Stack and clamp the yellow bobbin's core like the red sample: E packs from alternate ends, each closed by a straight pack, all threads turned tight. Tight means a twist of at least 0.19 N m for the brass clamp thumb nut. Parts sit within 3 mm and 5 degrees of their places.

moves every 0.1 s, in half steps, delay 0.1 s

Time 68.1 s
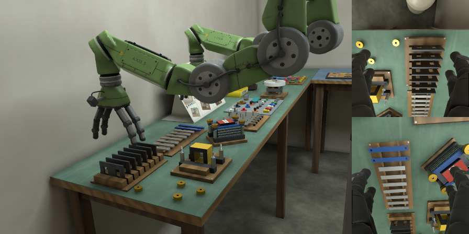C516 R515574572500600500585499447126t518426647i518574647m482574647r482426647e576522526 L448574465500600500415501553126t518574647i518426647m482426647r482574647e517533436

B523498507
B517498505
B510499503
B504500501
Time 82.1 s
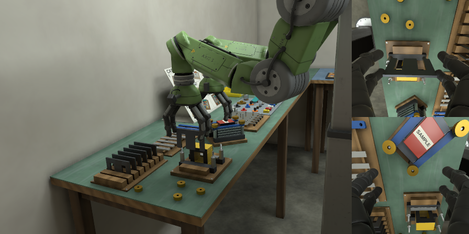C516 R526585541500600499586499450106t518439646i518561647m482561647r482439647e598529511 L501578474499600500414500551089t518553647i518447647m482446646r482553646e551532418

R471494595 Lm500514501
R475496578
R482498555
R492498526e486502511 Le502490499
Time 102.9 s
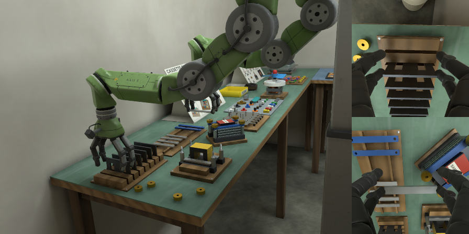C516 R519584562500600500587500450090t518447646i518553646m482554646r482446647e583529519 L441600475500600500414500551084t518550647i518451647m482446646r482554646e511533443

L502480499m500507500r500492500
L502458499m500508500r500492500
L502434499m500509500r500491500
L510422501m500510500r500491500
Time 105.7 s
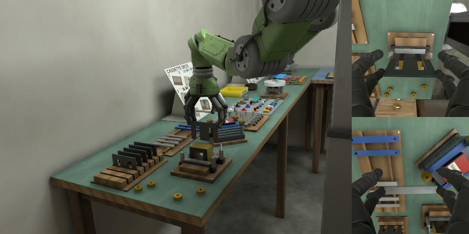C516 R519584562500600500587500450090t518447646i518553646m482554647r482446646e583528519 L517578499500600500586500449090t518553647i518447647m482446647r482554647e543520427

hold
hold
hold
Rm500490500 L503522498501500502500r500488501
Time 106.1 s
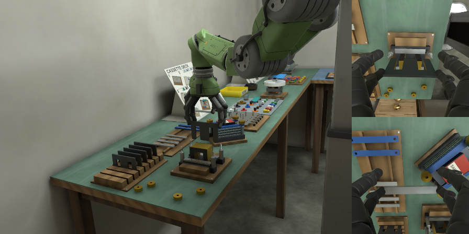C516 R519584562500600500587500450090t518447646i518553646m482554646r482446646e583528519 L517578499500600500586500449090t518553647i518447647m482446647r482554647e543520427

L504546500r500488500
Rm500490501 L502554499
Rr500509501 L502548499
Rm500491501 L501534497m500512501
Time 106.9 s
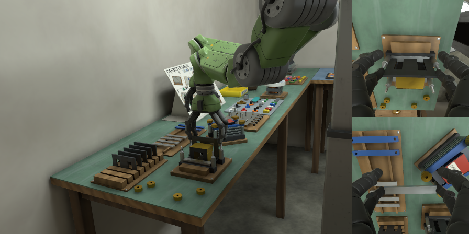C516 R519584562500600500587500450090t518447646i518553646m482554647r482446647e583528519 L517592499499600500586501449090t518553647i518447647m482446647r482553646e543524427

L509504511
L513506518r500488501
L516510523m500513500
Rr500510500 L518516526
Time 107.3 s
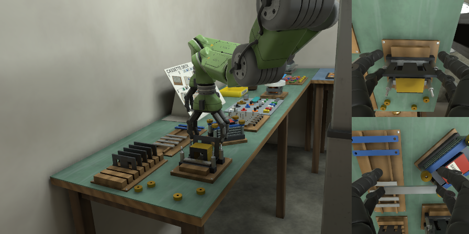C516 R519584562500600500587500450090t518447646i518553646m482554647r482446647e583528519 L519593503499600500586500449090t518553647i518447647m482446647r482554646e542524429

L520518525
L517522525
Rr500510501 L515526521
L512530516r500487501
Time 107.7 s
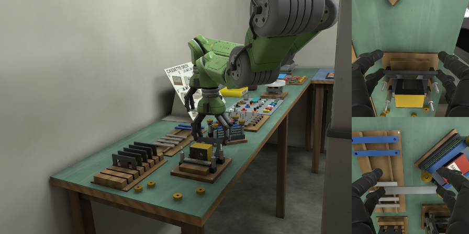C516 R519584562500600500587500450090t518447646i518553646m482554647r482446646e583528519 L523597509499600500586500449090t518553647i518447647m482447646r482554646e541526434

L510532513
L507528508
L503524501r500486501
L495514487
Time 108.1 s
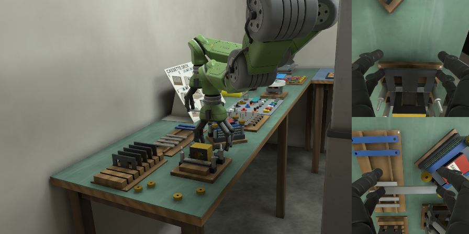C516 R519584562500600500587500450090t518447646i518553646m482554647r482446647e583528519 L524604511499600500586500449090t518553647i518447647m482447646r482554647e541528437

L486502473
L482498466
L483496468
L488498477
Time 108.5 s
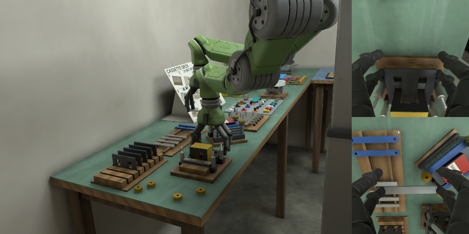C516 R519584562500600500587500450090t518447646i518553646m482554647r482446647e583528519 L521605506500600500586500449090t518553647i518447647m482447646r482554647e541528433

L495500487t500503500i500497500m500509501r500489501
Lt500508500i500492500m500504502r500495502
L500500496m500502502r500496502
L501500497m500501502r500497502
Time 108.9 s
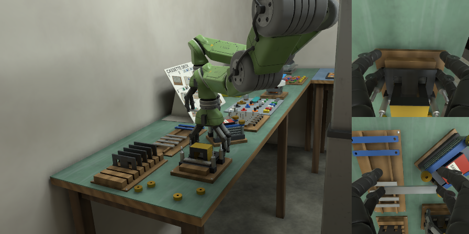C516 R519584562500600500586500450090t518447646i518553646m482554647r482446647e583528519 L520605504500600500586500449100t518558647i518442647m482446647r482554647e542528431

Lm500500501r500498501
Lm500499501r500499501
Lm500499500r500501500
Lm500498500r500502500
Lm500497499r500503499
Lm500496499r500504499
Rr500510500 Lr500505499
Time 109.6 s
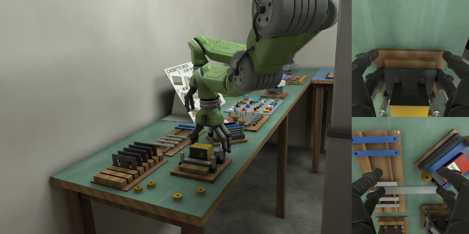C516 R519584562500600500587500450090t518447646i518553646m482554647r482446647e583528519 L520605504499600500586500450105t518561647i518439647m482443648r482555648e542528431

Lm500497499r500505499
Lr500505499
Rm500490500 Lr500505498
hold
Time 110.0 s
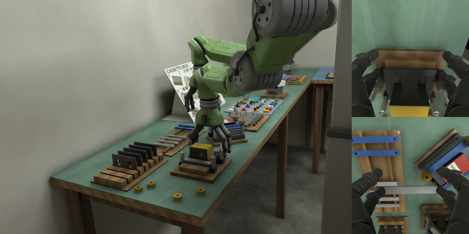C516 R519584562500600500587500450090t518447646i518553646m482554647r482446646e583528519 L520605504499600500586501450105t518561647i518439647m482439647r482559647e542528431

L502496499r500501500
L501484502
L502468503r500499501
L502446503
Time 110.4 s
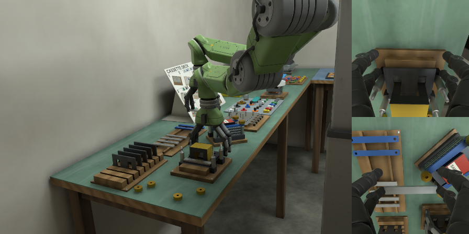C516 R519584562500600500587500450090t518447646i518553646m482554646r482446646e583528519 L520604504499600500586501449106t518561647i518439647m482439647r482562646e542528431

L498428501r500499500
L482430497
Rr500510501 L461444489499504498500
L443468478499538498500
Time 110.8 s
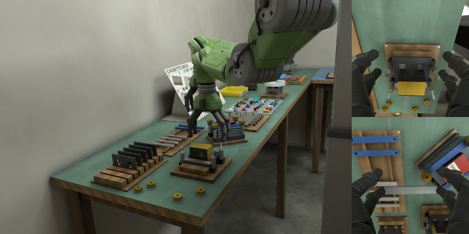C516 R519584562500600500587500450090t518447646i518553646m482554646r482446646e583528519 L518590504499600501586501449106t518561647i518439647m482439647r482561647e542523430

R502498496e500498500 L435488469500578500500e499516498
R502500476 L432498464500598500500
R502502450 L428496462501604502500
R503500431m500490501 L427496460499604503500
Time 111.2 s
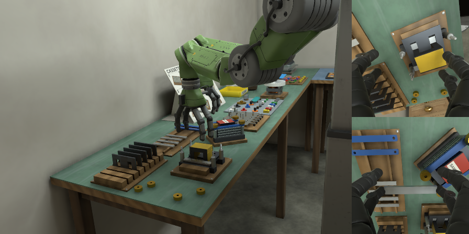C516 R519584560500600500586500450090t518447646i518553646m482554646r482446647e584528518 L504586498501600501552500415106t518561647i518439647m482439647r482561647e541525430

R505502420 L426498458499604503500
R505504415 L422498460498604501500
R503504416 L416498462498604501500
R502502417 L413498464500602500500
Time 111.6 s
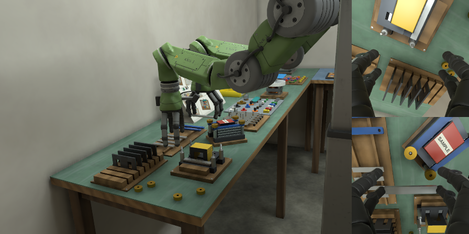C516 R520585543500600501587500450090t518447646i518553646m482554647r482446647e591529514 L488586489501600501476501403106t518561647i518439647m482439647r482561647e539528432

R503504416 L411498465501602502500
R505504415 L409498466499604503500
R502504415 L409498468499604503500
R502508415 L407506481499604503500
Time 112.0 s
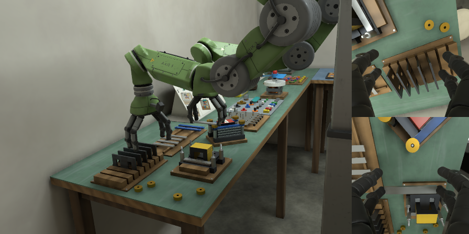C516 R520586525500600501586500450090t518447646i518553646m482554647r482446647e596530512 L468586481501600500415501448106t518561647i518439647m482439647r482561647e530531437

R503512419 L411516495499604503500
R499516433r500511500 L426524509499602503500
R497518448 L446528519501598502500
R499512471 L473518516501564502500
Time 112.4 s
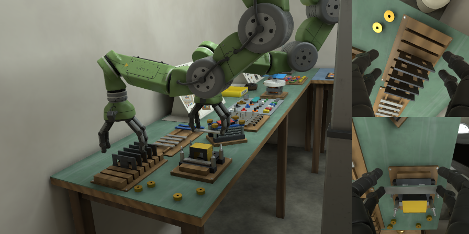C516 R521589508500600501586500450090t518447646i518553646m482554647r482446647e597532513 L449589479501600499403501524106t518561647i518439647m482439647r482561647e515532443

L493504509499524503500
hold
R504498500
L503500501501500502500
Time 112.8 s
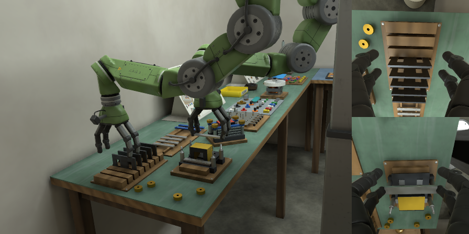C516 R520590504500600500586500450090t518447646i518553646m482554647r482447646e597533513 L445591481501600499414501550106t518561647i518439647m482439647r482561647e512532445

hold
hold
R500526500m500489500
R501552497r500510500
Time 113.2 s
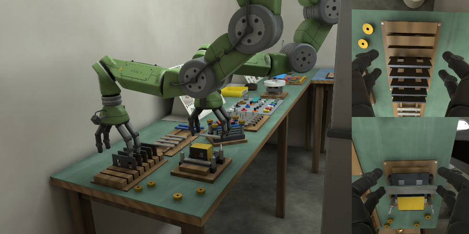C516 R520590504500600500586500450090t518447646i518553646m482554647r482447646e597533513 L445592482500600500414500551106t518561647i518439647m482439647r482561647e512532445

R502554496500502500500r500510500
R502544499t500497500i500503500m500491500r500507501
R502530499500500500500t500492500i500508500m500497501r500502502
R502516499m500499501r500500502 L502498499
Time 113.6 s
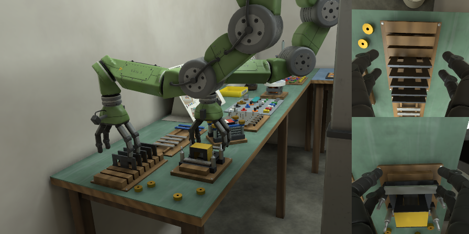C516 R520601504501600500586500449091t518446646i518553646m482554646r482446646e596536513 L445591482500600499414500550106t518561647i518439647m482439647r482561647e512532445

Rm500501502r500500502
Ri500502500m500501501r500499501
Rm500502501r500499500
Rm500504499r500497499
Rm500505499r500496498
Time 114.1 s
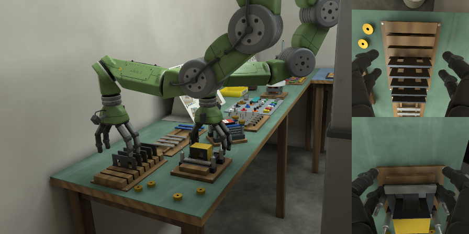C516 R520604504501600500586499449106t518439646i518561646m482556648r482444648e596536513 L445591482500600499414500550106t518561647i518439647m482439647r482561647e512532445

hold
R504500502r500497499 L502502499
R512502512 L502516499
R524502521 L502530499
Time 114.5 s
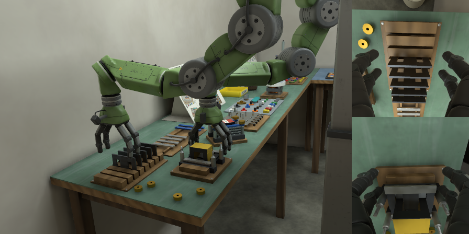C516 R520604504501600500586499449106t518439646i518561646m482560647r482440647e596536513 L445592482500600499414500550106t518561647i518439647m482439647r482561647e512532445

R543504509 L503532501
R558504488 L503526501t500497500i500502500m500502500r500498500
R562502472 L504516500t500492500i500507500m500507500r500492500
R555500463 L503508498t500495500i500501500m500501500r500499500
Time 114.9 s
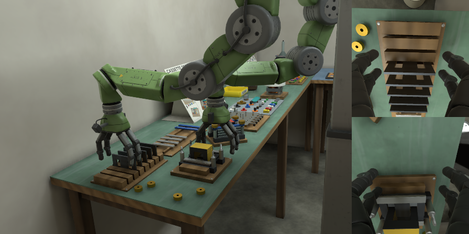C516 R528604505501600500586500449106t518439646i518561646m482560647r482439647e605536514 L445598482501600499414501550105t518561647i518440647m482439647r482561647e512533445

R528500465 L502502499t500493501i500512501m500512501r500488501
R500500472 Lt500503500i500501500m500501500r500498500
R488500479 Lt500500499i500503500m500503500r500501500
R489500481 Lt500499499i500502499m500498499
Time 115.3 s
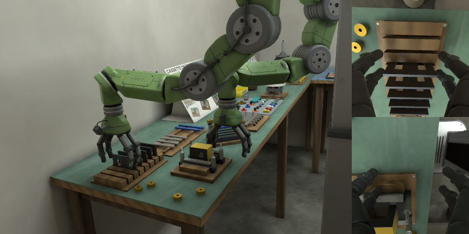C516 R535605498500600500586500449106t518439646i518561646m482560647r482439647e609535517 L445599482500600499414500550090t518554647i518448648m482445647r482555647e512533445

R493498485 Lt500496500
R497498490 Lt500496500
Lt500489500i500515499m500518500r500482500
R502498499 Lt500478498i500532496m500536497r500464497
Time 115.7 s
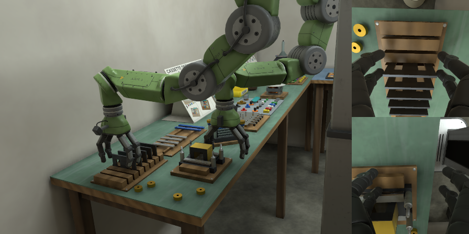C516 R533605495501600500586500449106t518439646i518561646m482560647r482439647e606536517 L445600482500600499414500550086t518552647i518450647m482444646r482557647e512534445

R509496511 Lt500502500i500501500m500502500r500500499
R515488526 Lt500508500i500487500m500502500r500497499
R519460540e531478498 Li500480501m500503500r500496499
R519434551e530468491 Lt500504500m500504500r500493500e500502500
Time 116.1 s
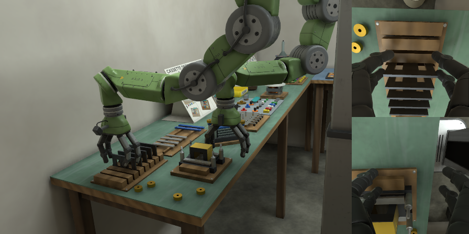C516 R534603498501600500586499449106t518439646i518561646m482560647r482439647e608535517 L445600482500600499414500550070t518546647i518460647m482446646r482555646e512534445

R508426560 Li500496500m500505500
R496432568 L502496499m500506500r500492500
R483454580 L502484499m500507501r500492501
R473478591 L500464500m500508501r500491501
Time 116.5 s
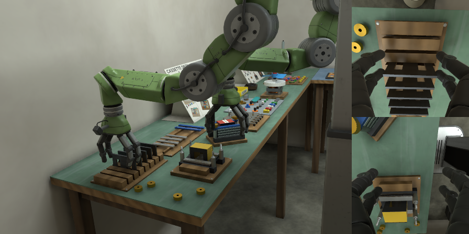C516 R536589511500600499586500449106t518439646i518561646m482560647r482439647e612529513 L445599482500600499414500550084t518550647i518450646m482446646r482554646e512534445

R470490597 L500434500r500491501
R469494600 L507410500m500509500r500490501
R469494600 L536418497m500510500
R471494599 L567438495m500511500r500489501
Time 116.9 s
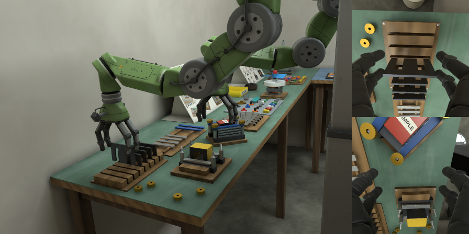C516 R529586532501600499586499449106t518439646i518561646m482560647r482439647e602529510 L445587482500600500414500550084t518550647i518450647m482446646r482554646e513531444

R471494599 L590466495m500511500
R472494596 L602486495t500503500i500497500m500509501r500491501
R475494583 L605498493
R480496563 L604500494
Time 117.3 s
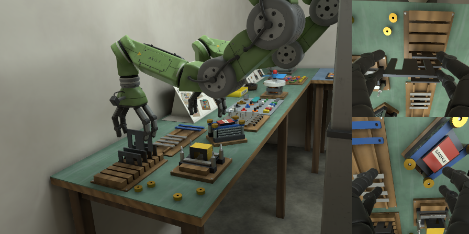C516 R522585553501600499586499449106t518439646i518561646m482560647r482439647e588528515 L463578481499600500414499550085t518551647i518449647m482446646r482554647e526532439

R488498535 L605500493
R497498511 L605500493r500490500
L607500492
R503498498501500502500 L604500491m500510501
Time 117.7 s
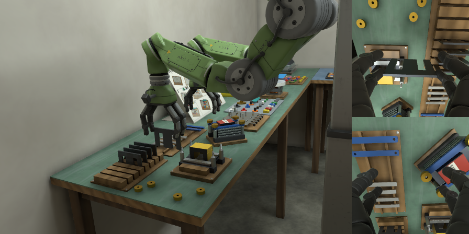C516 R519584562501600500586499449106t518439646i518561646m482560647r482439647e583528519 L485578480499600499414500550090t518553647i518447647m482446647r482554647e541532429

L587500494
L567500495
L538500498
Lm500511500
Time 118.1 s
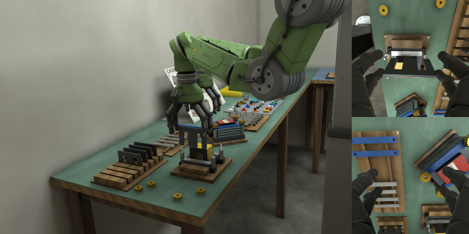C516 R520584562500600500586500449106t518439646i518561646m482560647r482439647e583528519 L504578478499600499414500550090t518553647i518447647m482446647r482553647e550530418

hold
hold
Lm500511500
hold
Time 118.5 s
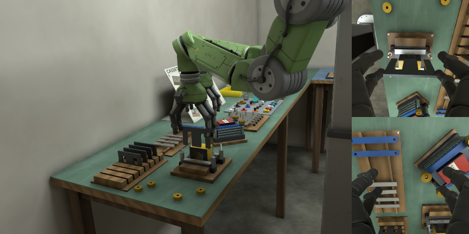C516 R519584562500600500586500449106t518439646i518561646m482560647r482439647e583528519 L505578479500600499414500550090t518553647i518447647m482446647r482554646e550530418

L503502498
L502520496
L500538496502500499500
L501546497r500489500
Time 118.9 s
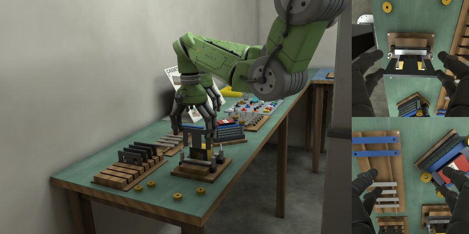C516 R519584562500600500586500449106t518439646i518561646m482560647r482439647e583528519 L505580478500600499414501551090t518553647i518447647m482446646r482554646e550531417

L502544499
L503532501
L503518501r500489501
L503506501
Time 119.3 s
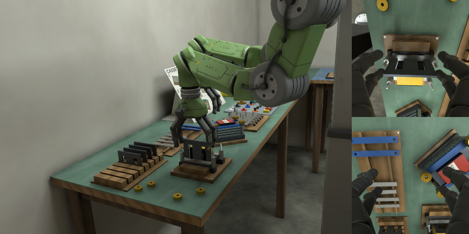C516 R519584562500600500586500449106t518439646i518561646m482560647r482439647e583528519 L505590478501600500414501550090t518553647i518447647m482446646r482554646e551534417

L501500497m500511501
L498502492r500489501
L493502485m500512501r500488501
L489504478
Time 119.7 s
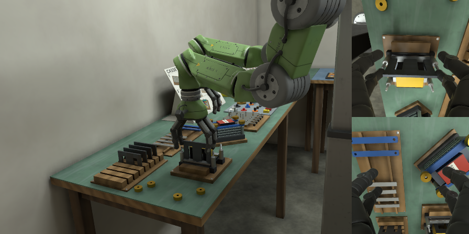C516 R519584562500600500586500449106t518439646i518561646m482560647r482439647e583528519 L505591478501600500414501550090t518553647i518447647m482446646r482554646e551534417

L489508474
L487514471
L484520470
L485524472
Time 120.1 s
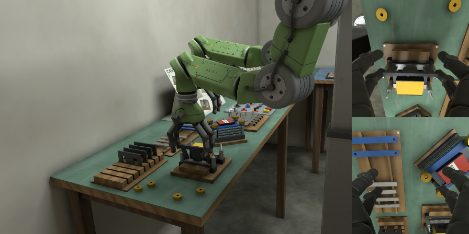C516 R519584562500600500586500449106t518439646i518561646m482560647r482439647e583528519 L502592473501600500414501550090t518553647i518447647m482446646r482554647e554534416

L488526477
L490530480
L492532484
L497530490
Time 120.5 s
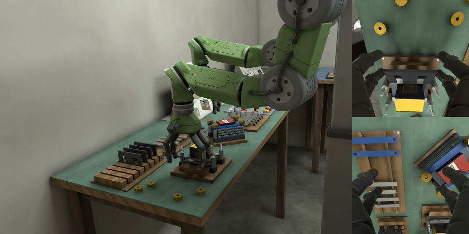C516 R519584562500600500586500449106t518439646i518561646m482560647r482439647e583528519 L499599468501600500414501550090t518553647i518447647m482446647r482554647e556535416

L501524497r500487500
L508514509
L516504523
L520498530m500513500
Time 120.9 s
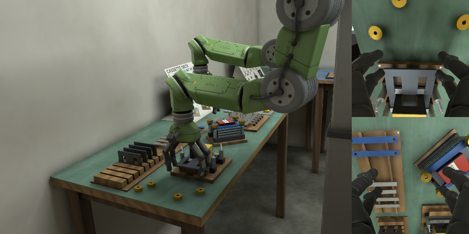C516 R519584562500600500586500449106t518439646i518561646m482560647r482439647e583528519 L499604467501600500414501550090t518553647i518447647m482446647r482553647e556537416

L520496530
L514498520
L508498509t500503500i500497500m500510501r500490501
L503500505t500508500i500492500m500504502r500496502
